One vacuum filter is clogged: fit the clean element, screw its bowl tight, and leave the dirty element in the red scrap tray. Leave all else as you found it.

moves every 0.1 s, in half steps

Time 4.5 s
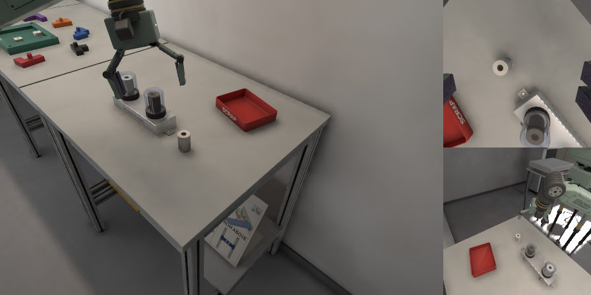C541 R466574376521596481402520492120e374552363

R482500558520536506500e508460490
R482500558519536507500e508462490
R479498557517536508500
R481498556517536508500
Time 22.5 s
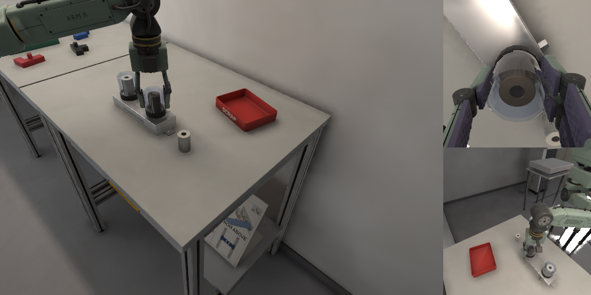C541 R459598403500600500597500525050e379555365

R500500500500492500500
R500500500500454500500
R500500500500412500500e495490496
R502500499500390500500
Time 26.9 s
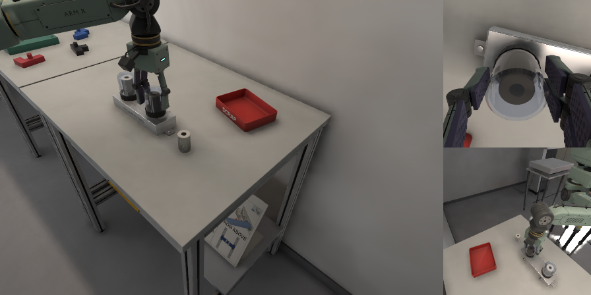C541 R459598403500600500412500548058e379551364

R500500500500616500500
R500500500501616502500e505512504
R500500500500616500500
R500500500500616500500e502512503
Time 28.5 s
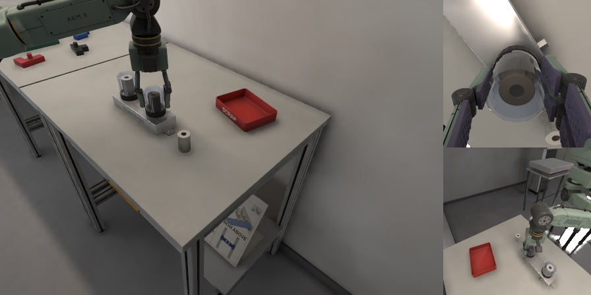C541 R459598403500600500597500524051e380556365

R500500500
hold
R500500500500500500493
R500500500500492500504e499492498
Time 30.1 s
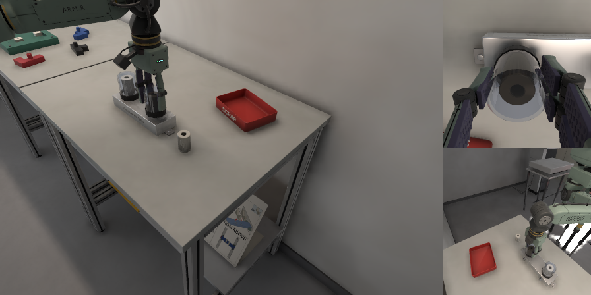C541 R459598403500600500418500557050e379547363

R501496502500382500500e502474492
R501496502500384500500
R501494502500382500500
R501494502500384500500e502498499
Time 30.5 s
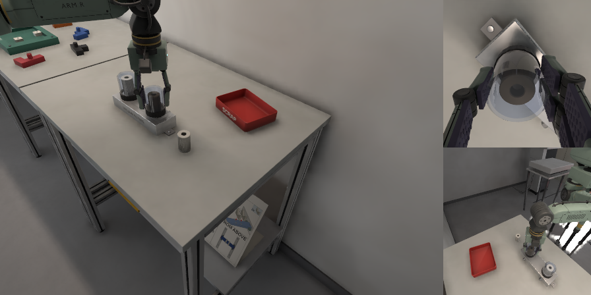C541 R459598403500600500402500478050e379543361

R501492502500382500500
R501492502500382500500e503500501
R500490500501384502500e500500500
R498490501501382502500e503492498
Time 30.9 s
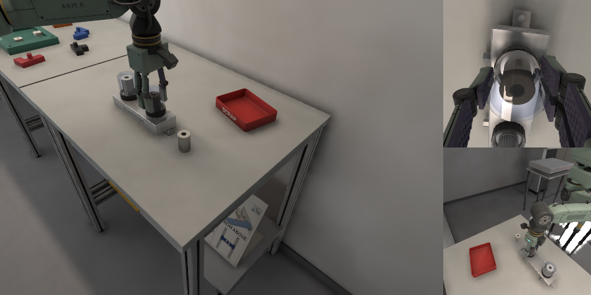C541 R459598403500600500450500413050e379543361

R498490501500384500500e503480493
R500492500500390500500e504474491
R500492500500426500500
hold
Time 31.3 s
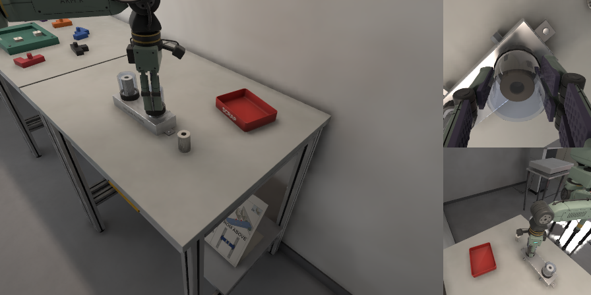C541 R459596403500600500511500401050e380539360

R500500500
R500500500500500500500
hold
hold
R500486500
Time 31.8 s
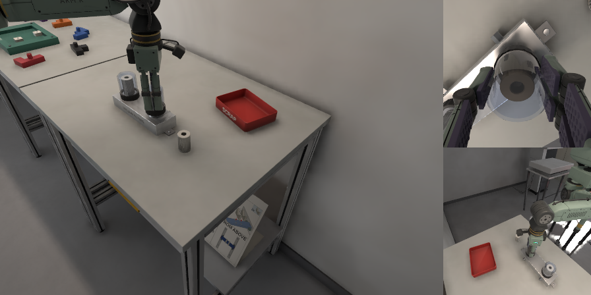C541 R459596403500600500511500401050e380539360

R500470500500502500500
R500456500500510500500
R500450500500518500500
R500450500500528500500
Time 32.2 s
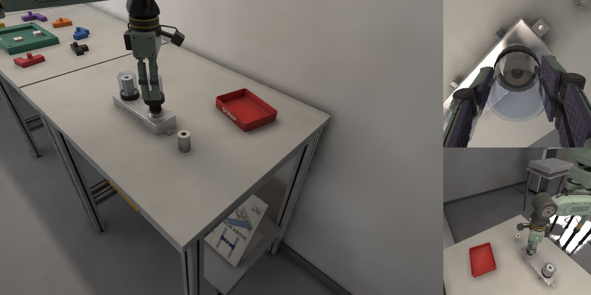C541 R459587403500600500502500400050e381537359

R500452500500534500500
R496454498501536502500e506482491
R490458492501532502500e499484491
R475470478500532500500e473506498
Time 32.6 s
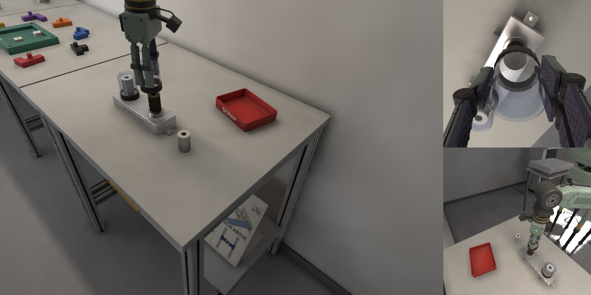C541 R459579402500600501481501402050e381534358

R459488464498534501500e451522500
R450508456498536501500e436524495
R450524453498538501500e434520489
R451538455498540501500
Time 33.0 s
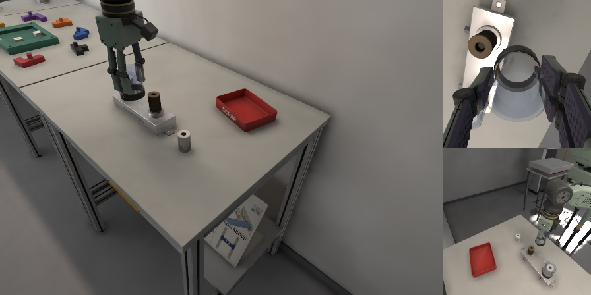C541 R448580393500600501454501411050e369538357

R456546459498540501500
R462556465498540501500e446528488
R469562472498540501500e456524489
R480568482498538501500e467532497
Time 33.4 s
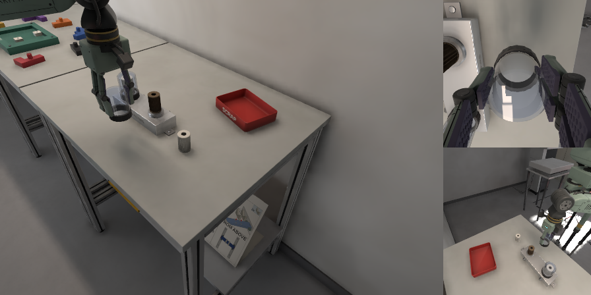C541 R441592386499600500430500428050e358544354

R488568488499536498500e478538502
R494558494500532500500
R499540498500526500500
R500520500500514500500
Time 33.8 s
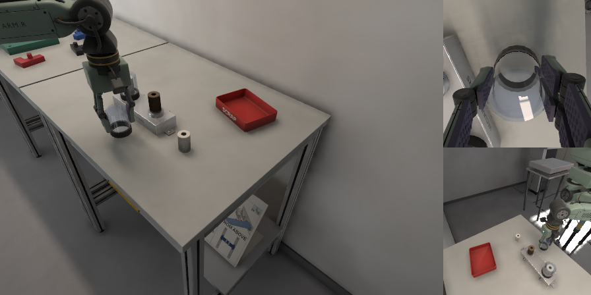C541 R440603385500600500417500445050e355550355

R500508500
R500500500
hold
R500502500
R500510500
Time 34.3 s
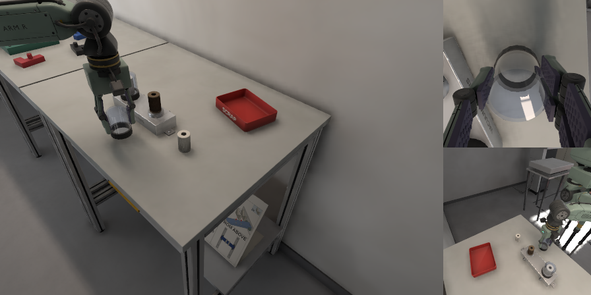C541 R440603385500600500416500445050e355551355

R502520499
R502524499
R500522500500500500512
R500512500
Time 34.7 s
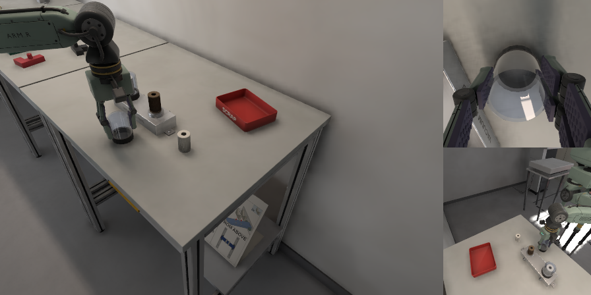C541 R440608385500600500417500445051e355554356

R500504500
hold
hold
hold
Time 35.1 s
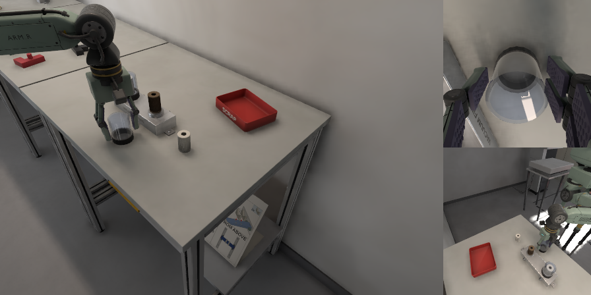C541 R440608385500600500417500445062e355554356

R500500500500546500500e498506501
R500500500500592500500
R500500500500616500500e501524506
R500500500500620500500
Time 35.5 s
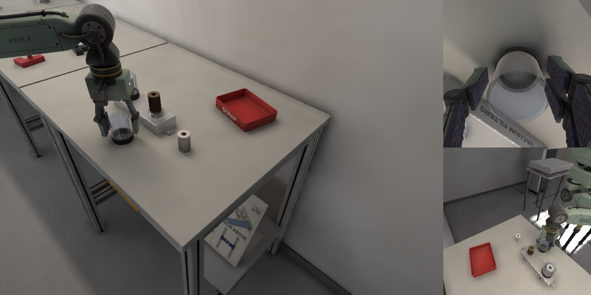C541 R440608385500600500400500505062e355557356

R500500500501616502500e503518505
R500500500501616502500
R500500500501616502500e502516503
R500500500498616501500
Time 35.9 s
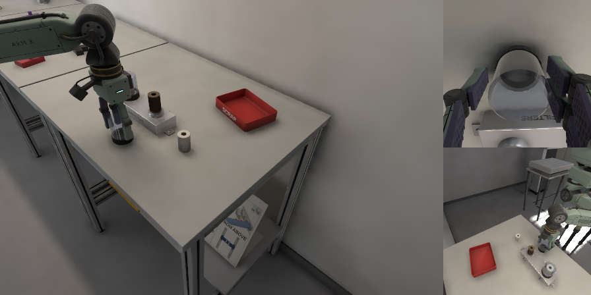C541 R440608385500600501436500577062e355561357

R500500500500616500500e505516504
R500500500500616500500e496494498
R500502500500616500500e498482497
R500500500501616502500
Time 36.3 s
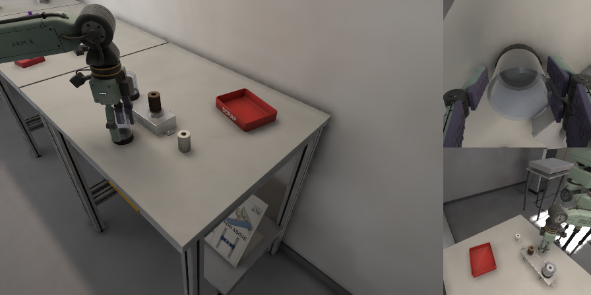C541 R440608385500600500504500600062e355561357

R500500500500616500500e501510502
R500500500500616500500
R500500500500618500500e499492498
R500498500500610500500e501478497
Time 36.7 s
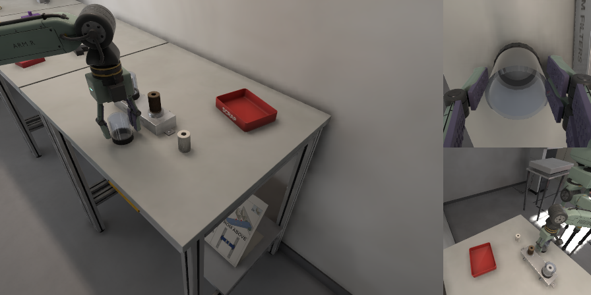C541 R440608385500600500582500557062e355563358

R498484501501570502500
R500468500500532500500
R500452500500518500500e503478498
R500446500502526499494e503460493
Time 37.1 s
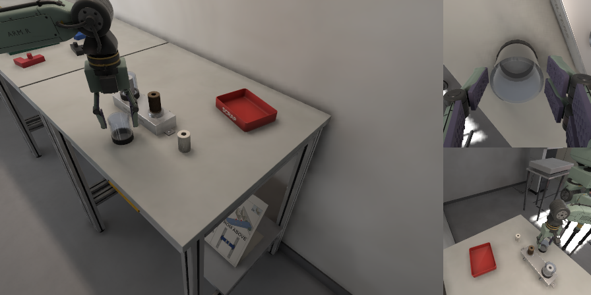C541 R440603385500600500594500534062e356559357

R503440501504534500500e502458492
R506442506508536498500e503468493
R517448516513536494500
R526454527517536494500
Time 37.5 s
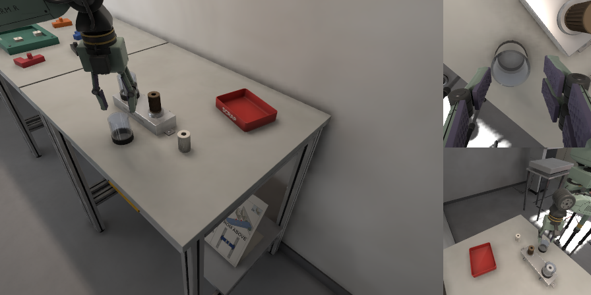C541 R442590387504600507600496506056e357552356

R535462535520536495500
R542472538520536495500
R544482541521536496500e524492509
R545488543521534496500
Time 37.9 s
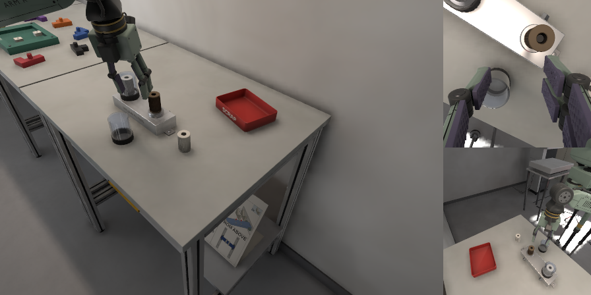C541 R451584395509598519598495480056e361551358

R545494543522534498500
R544502541523534500488
R534516533519528500500
R524530523514522501500
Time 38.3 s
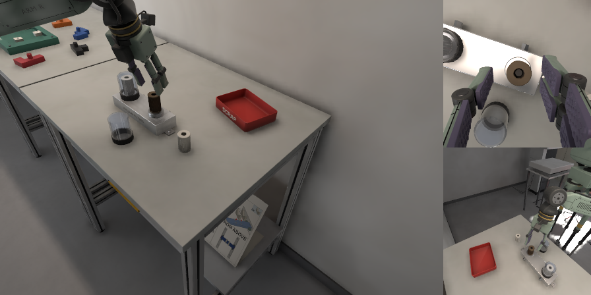C541 R458585402514595529592498460051e366552360

R512548512509512499500e492522502
R505560504e489526502
R500556500502500499500e489528502
R500544500e494522501
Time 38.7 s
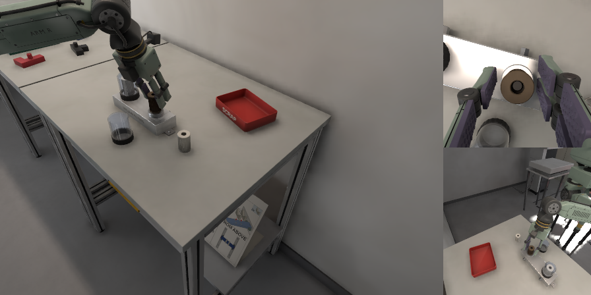C541 R460596404516593532589500455044e364557361

R499524498
hold
hold
R500498500500500500482
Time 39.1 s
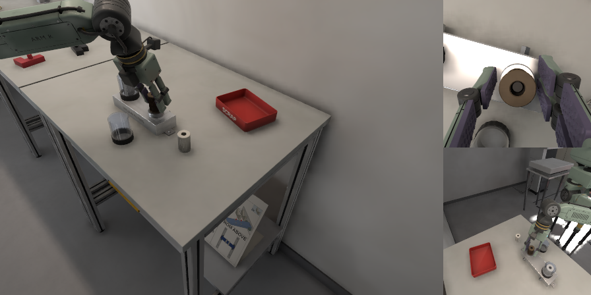C541 R459599404516593532589500455044e364559361

hold
hold
hold
hold
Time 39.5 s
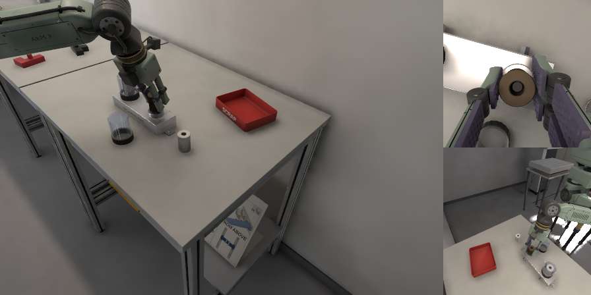C541 R459598404516593532589500455031e364559361

hold
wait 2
R500488500
R500472500
R500454500
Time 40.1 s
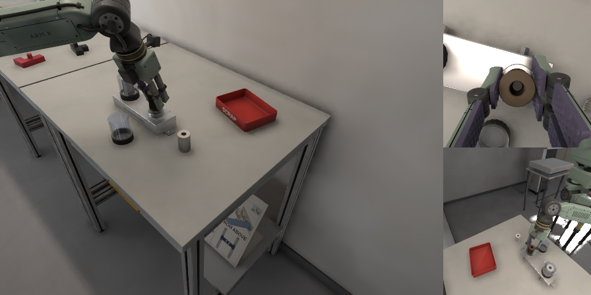C541 R459597404516593532589500455031e364558361

R500446500
R503444501
R509448504500502500500e515466498
R531460509500504500500
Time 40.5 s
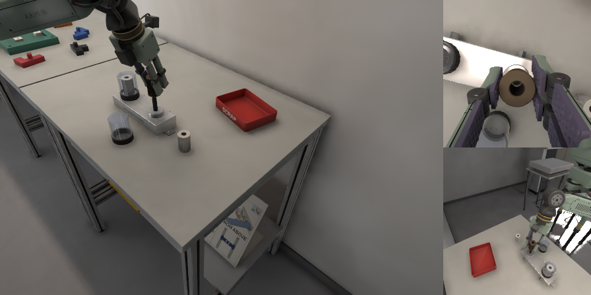C541 R460585404517593532589500455031e366552361

R557474517500506500500
R585492523500510500500
R599504528500512500500
R607512529502512499500e599504517
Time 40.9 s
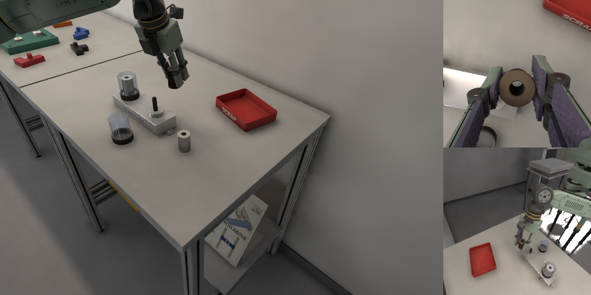C541 R476582409518594530586500449031e382551364

R605518530502510499500e600500509
R603524531502512499500e599508505
R605528530502512499500e600514499
R605532530503512498500e603520496
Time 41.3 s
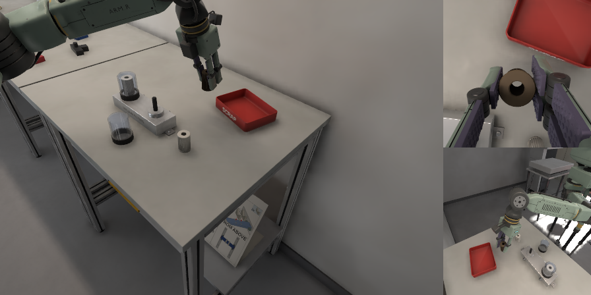C541 R497586415520594528582500442031e403552366

R605536530503512498500e605520487
R598540529503510498500
R587540527503510498500
R560536517503508498500
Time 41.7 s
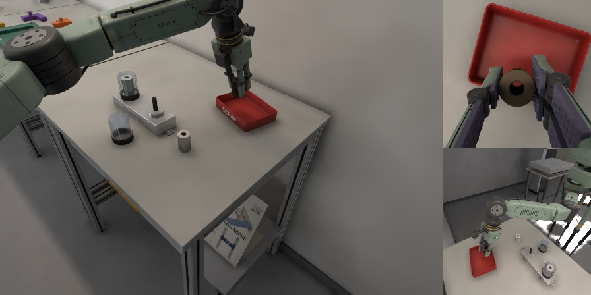C541 R517594420523594527577500436031e425556362

R534528510
R515516505502502499500
hold
hold
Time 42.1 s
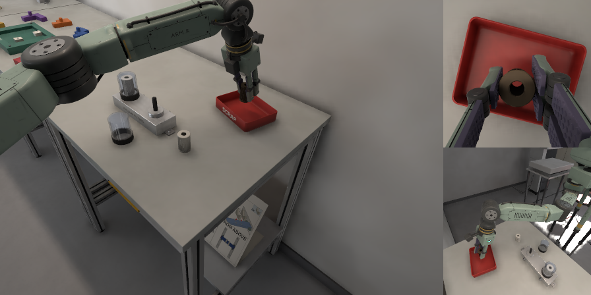C541 R521598422524593527576500435031e430559361

hold
R498514501
R498530501
R500546500
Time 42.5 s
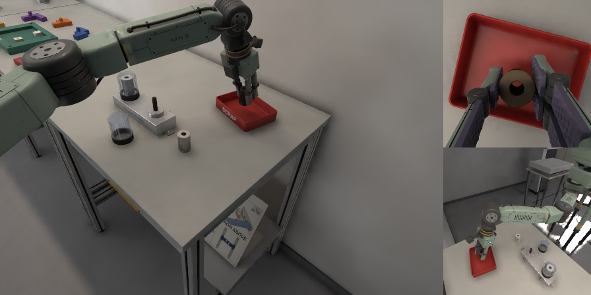C541 R521601422524593527576500435031e430560361

R502550499
R500542500
R498528501500500500513e493510504
R498512501e497502502
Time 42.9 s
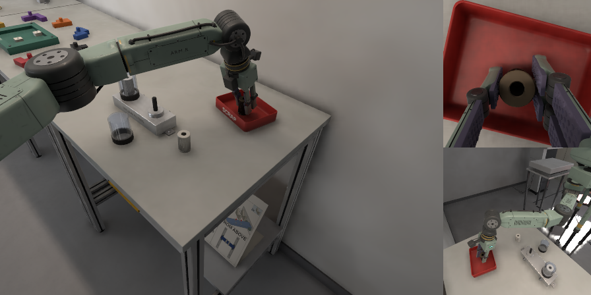C541 R521609422524593527576500435033e428565362

R500504500e500498500
hold
hold
hold
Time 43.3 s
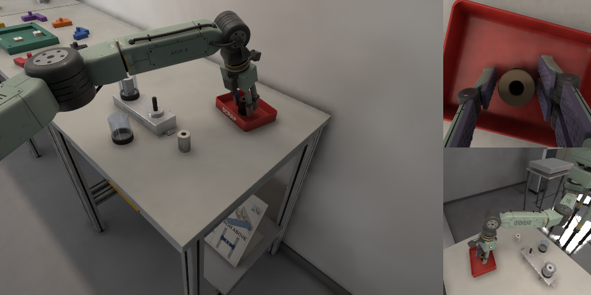C541 R521610422524593527576500435044e428564362

hold
hold
R500488500
R500472500500500500526
R500446500
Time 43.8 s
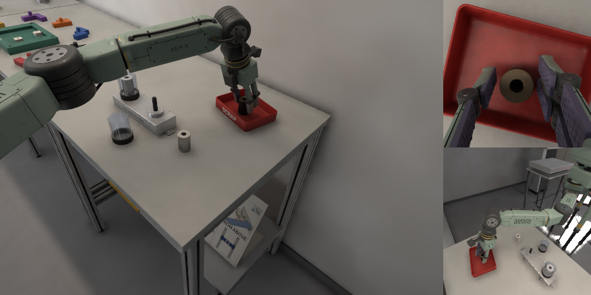C541 R521606422524593527576500435047e429563362

R499430498
R493430493
R484446482
R463466462e443478518
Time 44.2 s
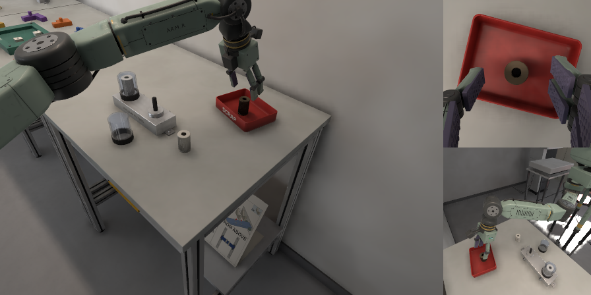C541 R519593419524593527576500435070e428557361

R444478443498500501500e411480524
R430492428e398490525
R427502423497498502500e401496518
R427512423e407500513
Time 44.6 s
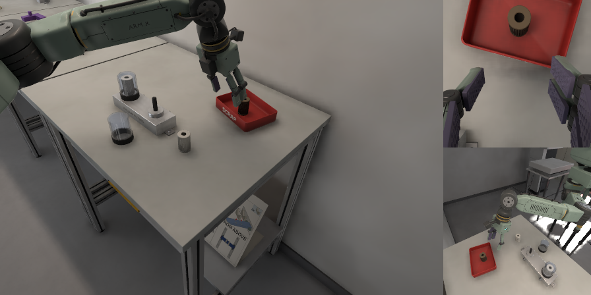C541 R505592405523593527576500435070e408555366

R424516422e411504508
R426518421495500503500e418508504
R427516423e425506499
R430514423e427502496
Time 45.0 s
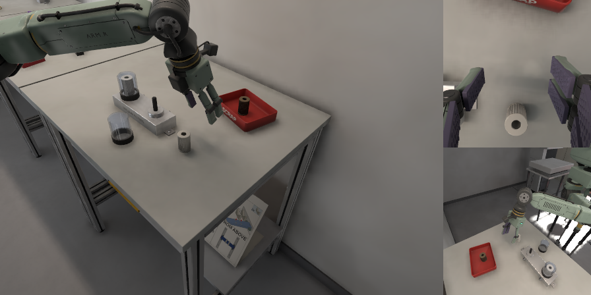C541 R490595389522594526576500435070e390555366

R436510434e439498493
R451506448497500502500
R468504468
R486502485
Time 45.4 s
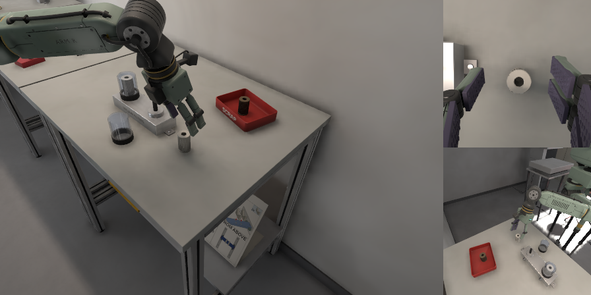C541 R481596379522594526576500435070e380556365

hold
hold
hold
R502516499500500500476
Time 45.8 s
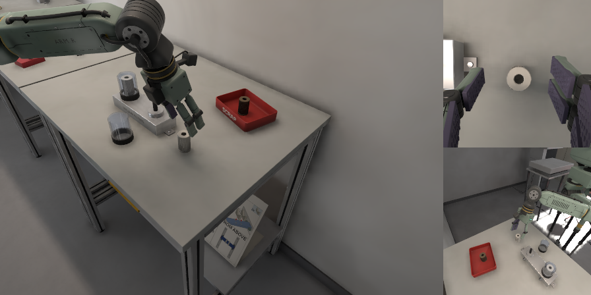C541 R481596379521594525576500435070e380556365

R502532496
R503552498
R502560499
R500554500e499524503
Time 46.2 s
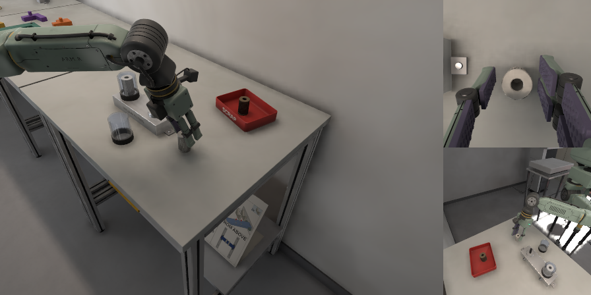C541 R482605379521594525576500436046e379561366

R500542500e498514501
R500522500
hold
hold
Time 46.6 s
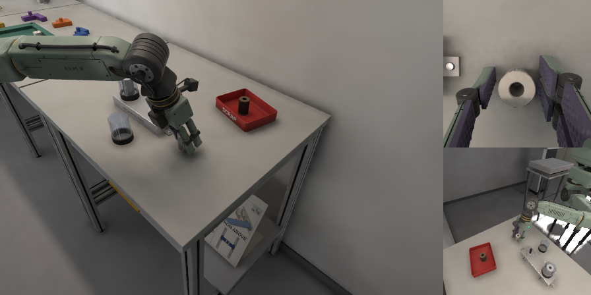C541 R482611379521594525576500435046e379563366

R500500500500500500481
hold
hold
hold
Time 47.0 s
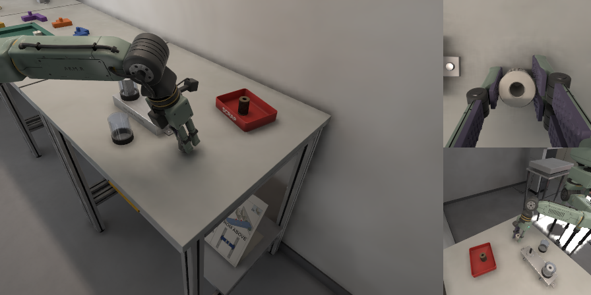C541 R482611379521594525576500435031e379563366

hold
hold
R500500500500500500495
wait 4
R498484501500498500500
